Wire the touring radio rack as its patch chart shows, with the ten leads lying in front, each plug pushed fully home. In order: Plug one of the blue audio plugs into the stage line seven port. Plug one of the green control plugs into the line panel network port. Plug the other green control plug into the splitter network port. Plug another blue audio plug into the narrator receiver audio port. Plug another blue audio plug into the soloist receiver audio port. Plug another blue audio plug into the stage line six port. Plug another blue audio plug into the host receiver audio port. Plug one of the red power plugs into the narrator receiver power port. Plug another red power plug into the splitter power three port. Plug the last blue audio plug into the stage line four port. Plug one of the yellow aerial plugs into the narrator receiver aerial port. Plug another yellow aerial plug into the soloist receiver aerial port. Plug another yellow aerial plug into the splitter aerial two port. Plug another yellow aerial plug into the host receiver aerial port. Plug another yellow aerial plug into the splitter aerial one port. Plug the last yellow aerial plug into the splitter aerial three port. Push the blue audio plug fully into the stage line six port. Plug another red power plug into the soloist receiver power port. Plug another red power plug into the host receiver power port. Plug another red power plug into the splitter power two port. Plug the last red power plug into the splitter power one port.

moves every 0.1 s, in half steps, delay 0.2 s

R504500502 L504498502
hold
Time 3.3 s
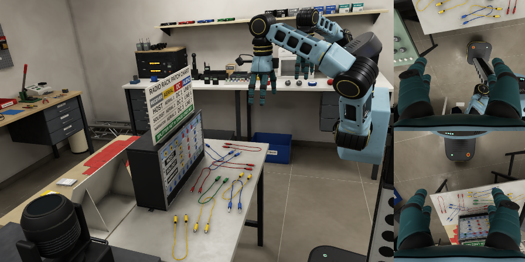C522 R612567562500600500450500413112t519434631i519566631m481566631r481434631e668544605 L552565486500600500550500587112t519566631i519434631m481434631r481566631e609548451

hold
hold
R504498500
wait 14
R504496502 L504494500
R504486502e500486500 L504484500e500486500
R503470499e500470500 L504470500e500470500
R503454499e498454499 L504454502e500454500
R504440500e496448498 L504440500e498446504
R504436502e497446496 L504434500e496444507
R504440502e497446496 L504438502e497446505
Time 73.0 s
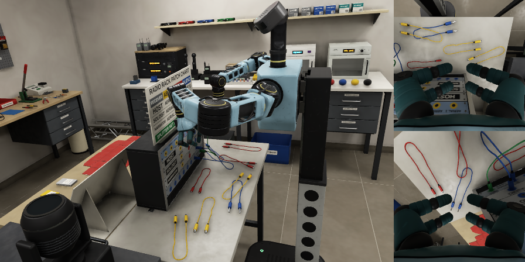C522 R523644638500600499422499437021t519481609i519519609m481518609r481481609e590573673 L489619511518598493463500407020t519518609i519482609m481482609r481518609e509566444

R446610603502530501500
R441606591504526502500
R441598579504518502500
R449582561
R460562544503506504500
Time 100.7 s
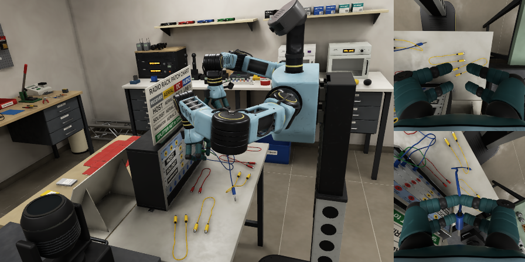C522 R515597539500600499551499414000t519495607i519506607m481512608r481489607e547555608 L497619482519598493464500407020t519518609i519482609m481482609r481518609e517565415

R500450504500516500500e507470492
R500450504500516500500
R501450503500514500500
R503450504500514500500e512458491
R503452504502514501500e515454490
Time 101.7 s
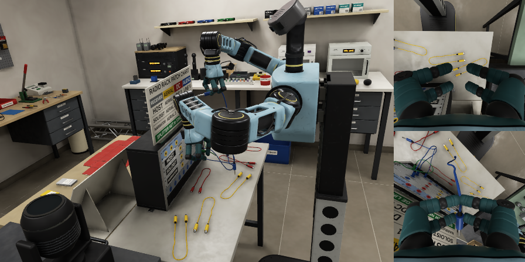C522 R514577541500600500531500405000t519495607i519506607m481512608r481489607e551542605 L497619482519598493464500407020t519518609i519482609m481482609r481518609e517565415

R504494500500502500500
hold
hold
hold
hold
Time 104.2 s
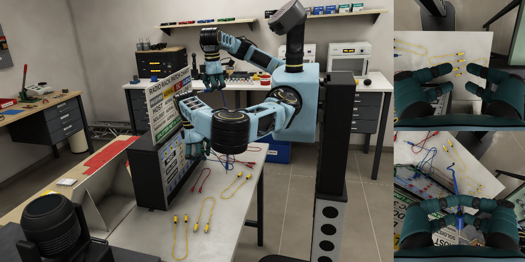C522 R514575540500600500529500404000t519496607i519506607m481512608r481489607e551541605 L497619482519598493464500407020t519518609i519482609m481482609r481518609e517565415

hold
hold
hold
hold
hold
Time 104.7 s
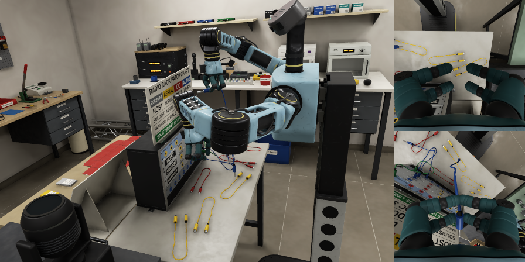C522 R514575540500600500529500404000t519496607i519506607m481512608r481489607e551541605 L497619482519598493464500407020t519518609i519482609m481482609r481518609e517565415

hold
hold
hold
hold
hold
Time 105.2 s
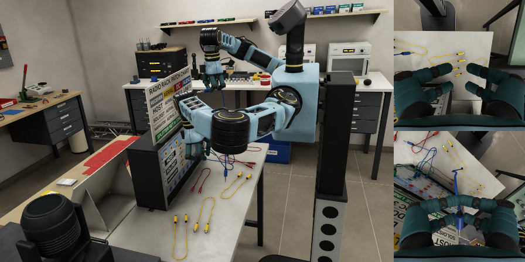C522 R514575540500600500529500404000t519496607i519506607m481512608r481489607e551541605 L497619482519598493464500407020t519518609i519482609m481482609r481518609e517565415

hold
hold
hold
hold
hold
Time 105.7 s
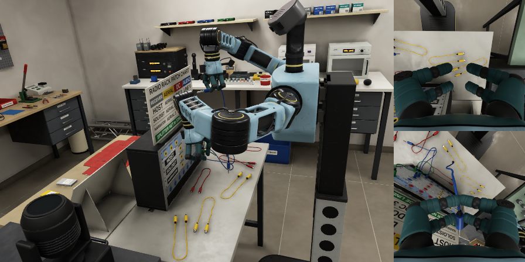C522 R514575540500600500529500404000t519496606i519506607m481512608r481489607e551541605 L497619482519598493464500407020t519518609i519482609m481482609r481518609e517565415

hold
hold
Rm500481484
hold
hold
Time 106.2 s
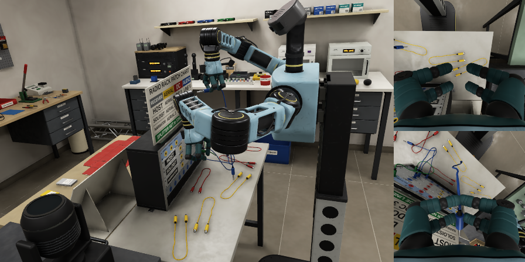C522 R514575540500600500529500404000t519496606i519506607m481512608r481489608e551541605 L497619482519598493464500407020t519518609i519482609m481482609r481518609e517565415

hold
hold
hold
hold
hold
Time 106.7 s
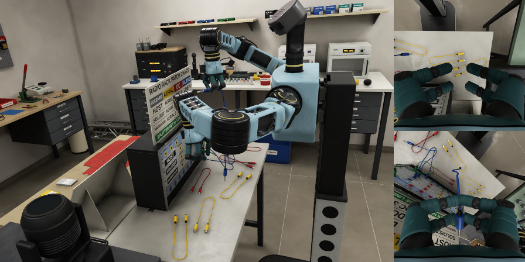C522 R514575540500600500529500404000t519496606i519506607m481512608r481488608e551541605 L497619482519598493464500407020t519518609i519482609m481482609r481518609e517565415

hold
hold
hold
hold
hold
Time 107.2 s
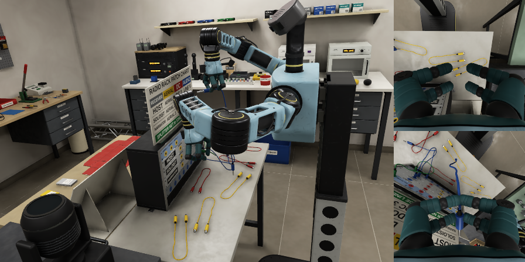C522 R514575540500600500529500404000t519496606i519506607m481512608r481488608e551541605 L497619482519598493464500407020t519518609i519482609m481482609r481518609e517565415

hold
hold
hold
hold
hold
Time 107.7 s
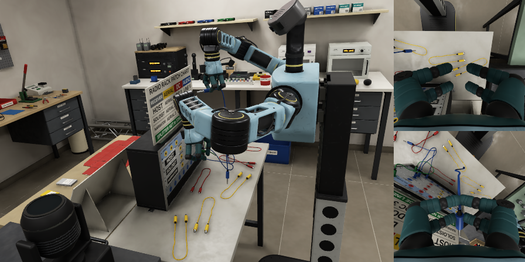C522 R514575540500600500529500404000t519496606i519506607m481512608r481488608e551541605 L497619482519598493464500407020t519518609i519482609m481482609r481518609e517565415

hold
hold
hold
hold
hold
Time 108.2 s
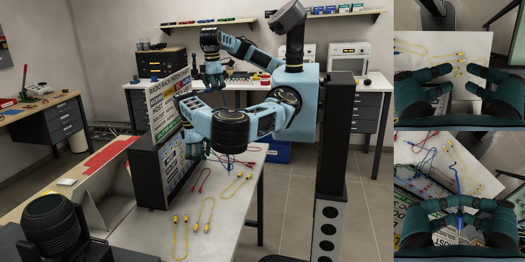C522 R514575540500600500529500404000t519496606i519506607m481512608r481488608e551541605 L497619482519598493464500407020t519518609i519482609m481482609r481518609e517565415

hold
hold
hold
Ri500483484
hold
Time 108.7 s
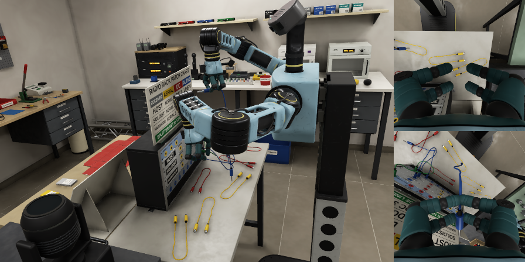C522 R514575540500600500529500404000t519496606i519506607m481512608r481488608e551541605 L497619482519598493464500407020t519518609i519482609m481482609r481518609e517565415

hold
hold
hold
hold
hold
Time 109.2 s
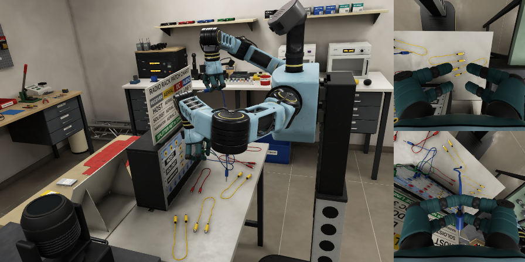C522 R514575540500600500529500404000t519496606i519506607m481512608r481488608e551541605 L497619482519598493464500407020t519518609i519482609m481482609r481518609e517565415

hold
hold
hold
R485504499
R463510496
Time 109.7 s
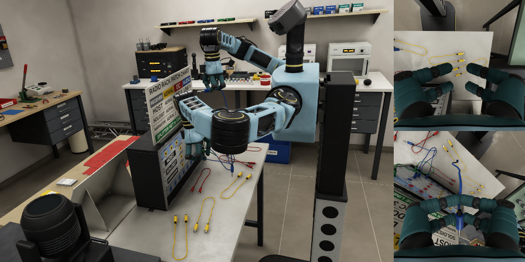C522 R514575540500600500529500404000t519495607i519506608m481512608r481488608e551541605 L497619482519598493464500407020t519518609i519482609m481482609r481518609e517565415

R443524496
R435538499
R445548504m500481483
R463550509
R480548516e495520509
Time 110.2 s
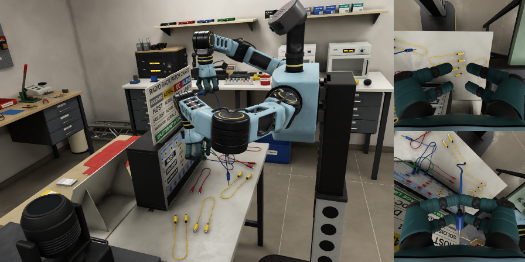C522 R505579540501600500529500404000t519495608i519506607m481512608r481488608e547545600 L497619482519598493464500407020t519518609i519482609m481482609r481518609e517565415

R491546520e499518515
R498546524e502518522
R504546523
R505548523502504501500
R510548524504506502500
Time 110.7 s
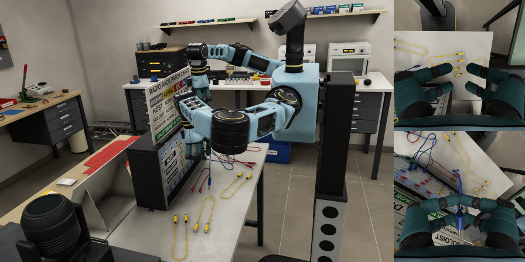C522 R500590543500600500529500404000t519495608i519506607m481512608r481488608e547549603 L497619482518598493464500407020t519518609i519482609m481482609r481518609e517565415

R512548525504508502500
R516548525504508502500
R516546525504508502500
R516546525504508500500
R514546524506510501500e507512517
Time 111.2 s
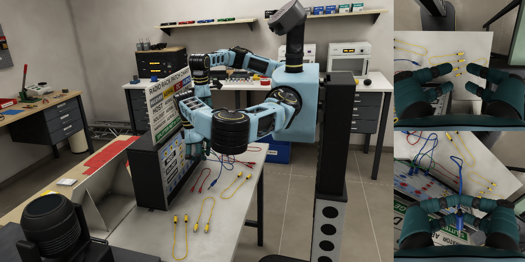C522 R502601548499600502525502403000t519495608i519506607m481512608r481488608e548553609 L497619482519598493464500407020t519518609i519482609m481482609r481518609e517565415

R515548522506512501500e507512517
R518556526508514502500e507512517
R521568528508516502500e507518520
R528592536511524504500
R533616543516532504500
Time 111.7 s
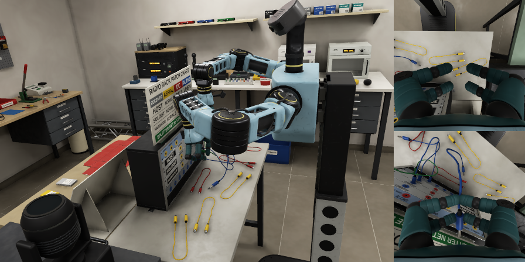C522 R505612553498600507517507402000t519495608i519506607m481512608r481488608e549556613 L497619482519598493464500407020t519518609i519482609m481482609r481518609e517565415

R536636547520538502500
R537648545522540501500
R538652543522540501500e485560490
R539654542522538501500e484562484
R537654541521536500500e485566481
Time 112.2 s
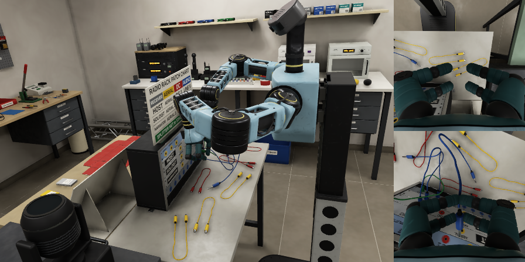C522 R511639562500598520492520402000t519495608i519506607m481512608r481488608e548567615 L497619482519598493464500407020t519518609i519482609m481482609r481518609e517565415

R536652538516532500500
R528640536512526500500
R520620534509518500500
R505590528
R488562526502504501500
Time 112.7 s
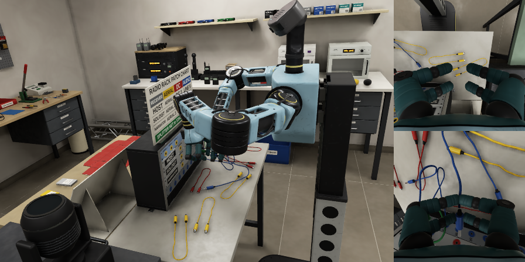C522 R518671571508594532469533411000t519495608i519506607m481512608r481488608e546582611 L497619482518598493464500407020t519518609i519482609m481482609r481518609e517566415

R462534527
R438514530e493508483
R432502529
R441498525
R461498517
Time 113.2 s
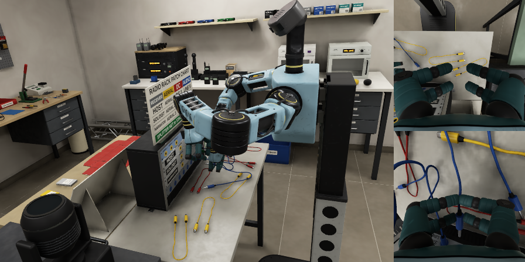C522 R511682577509594533466534412000t519495608i519506607m481512608r481488608e546587608 L497619482518598493464500407020t519518609i519482609m481482609r481518609e517565415

R476498510
R487498507
hold
Rt500511490r500519483
Ri500484485
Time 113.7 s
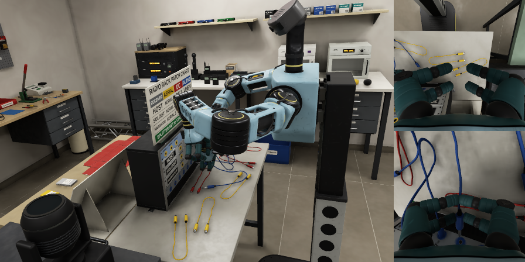C522 R504682580509594533467534412000t519495607i519505607m481511608r481488608e545588606 L497619482519598493464500407020t519518609i519482609m481482609r481518609e517565415

hold
hold
hold
hold
hold
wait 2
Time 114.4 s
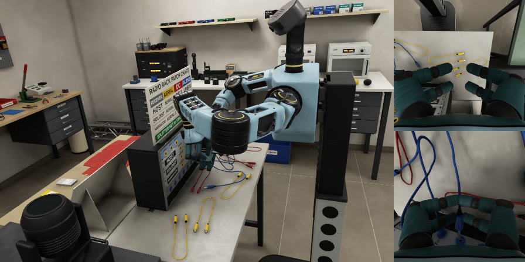C522 R503682580508594533466534412000t519495607i519505607m481512608r481488608e545588606 L497619482519598493464500407020t519518609i519482609m481482609r481518609e517565415

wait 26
R494500503500498500500
R485500506501494498500
R480502507
R482502508
R485504508
R488504509
R489502508
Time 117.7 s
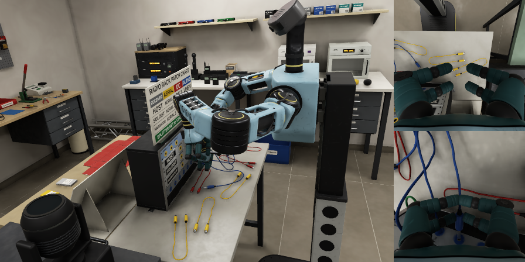C522 R500682581509594534469535412000t519495607i519505607m481512608r481488608e544589604 L497619482519598493464500407020t519518609i519482609m481482609r481518609e517565415

R490498506
R488496505
R485496506
R482498508
R478498511
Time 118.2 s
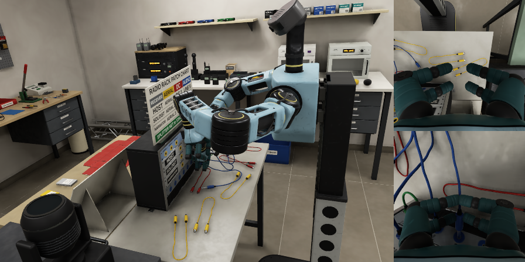C522 R497682582509594534469535411000t519495607i519505607m481512608r481488608e544590603 L497619482519598493464500407020t519518609i519482609m481482609r481518609e517565415

R472496514
R466498516
R464498517
R465500518
R474502515
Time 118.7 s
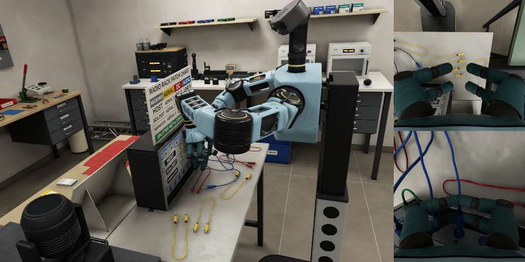C522 R494682583508594534469535411000t519495607i519505607m481512608r481488608e543591600 L499619481518598493464500407020t519518609i519482609m481482609r481518609e517565415

R475504516
hold
R487504511
hold
hold
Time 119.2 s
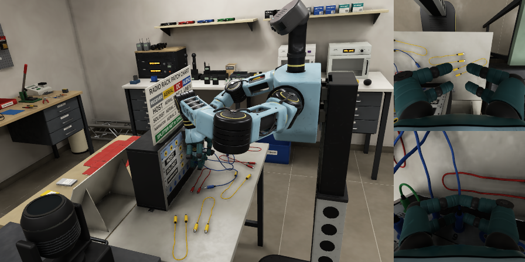C522 R491681584507594534469535411000t519495607i519505606m481511608r481488608e543591599 L498619481518598493464500407020t519518609i519482609m481482609r481518609e517565415

R497502505500500500500
R504500502
R506500501
R507500499
hold
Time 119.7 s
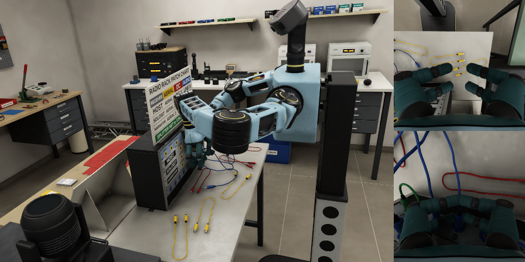C522 R492681584507594534469535411000t519495607i519505606m481512608r481488608e543591601 L497619482519598493464500407020t519518609i519482609m481482609r481518609e517565415

hold
hold
L504498500
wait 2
Rt500509492i500486488m500483486r500518485
Rt500500497i500496495m500492493r500509493
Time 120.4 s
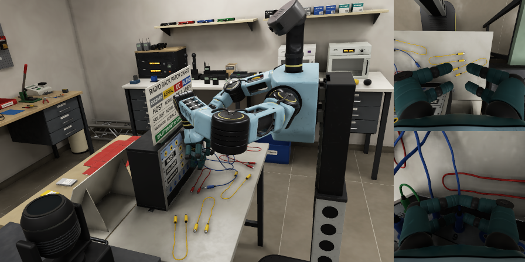C522 R492681583508594534469535411000t519495607i519505606m481512608r481488608e543590601 L497619482519598493464500407020t519518609i519482609m481482609r481518609e517565415

Rt500490501i500509501m500503499r500498499
Rt500487502i500514503m500507501r500494501
Ri500515504m500507501r500493501
Rr500494501
Ri500504501m500502501r500497501
R502498501r500499500
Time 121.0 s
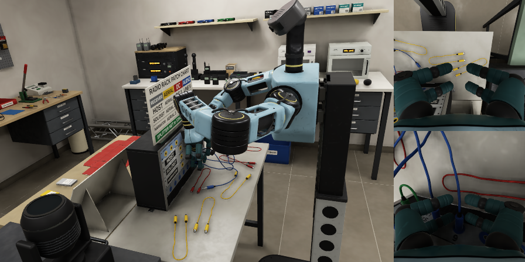C522 R492681583508594534469535411020t519482609i519518609m481519609r481482609e543591601 L497619481519598493464500407020t519518609i519482609m481482609r481518609e517565415

R503494499i500499500r500501500e496492495
R505486496m500499500
R511474488497500501500
R519462481495500502500
R521464482493500501500
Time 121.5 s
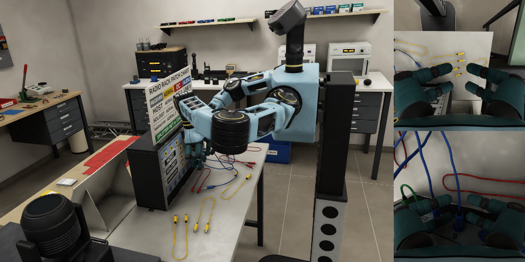C522 R493680582507594534469534411021t519482609i519519609m481519609r481481609e543588601 L497619481519598493464500407020t519518609i519482609m481482609r481518609e517565415

R516474488 Le497512501
Le495524502
R503496499 Le495530502
Le495530502
Re499504497 Le496530503
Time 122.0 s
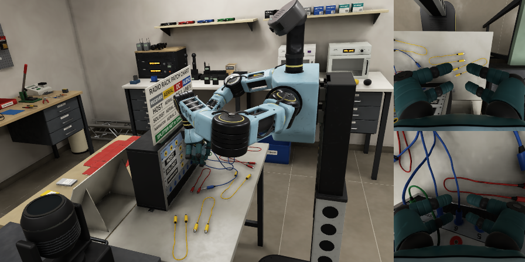C522 R495675580507595531469531410021t519482609i519519609m481518609r481482609e544585605 L497619482519598493464500407020t519518609i519482609m481482609r481518609e517568415

R507494492497500501500 L503502506
R519480465490500501500e499498502 L506514519e483522514
R532464438484500500500e503478511 L506532540499498502500
R541452424481500501500e500472512 L510558569501494503500
R547446435484500500500 L510578594502488505500
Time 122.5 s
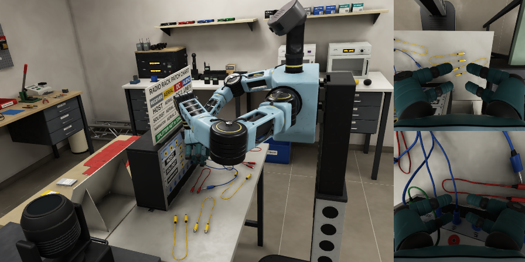C522 R497672575506596527469528409021t519482609i519519609m481518609r481482609e544584606 L497621484519598493464500407020t519518609i519482609m481482609r481518609e515573417

R550438466 L511592613504480509500
R552436496496498500500 L512592616505476512500
R544446519 L513572594504478509500
R535458528498496499500 L511550568504484509500
R529468530498496499500 L509536546503488506500
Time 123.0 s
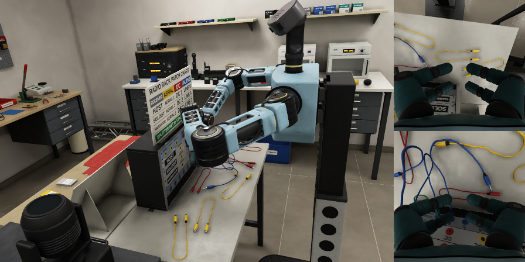C522 R507660568505598520470521407021t519482609i519519609m481518609r481482609e547576613 L499639505515599495477499403020t519518609i519482609m481482609r481518609e503582432

R526472528497496501500 L507530538503490506500
R525472530497496501500 L505530537502490505500
R524472531497496501500 L505530541503492506500e504572534
R530464546497492501500 L504540555502488508500e535654553
R543448576495486504500 L507564579501478510500e572712589
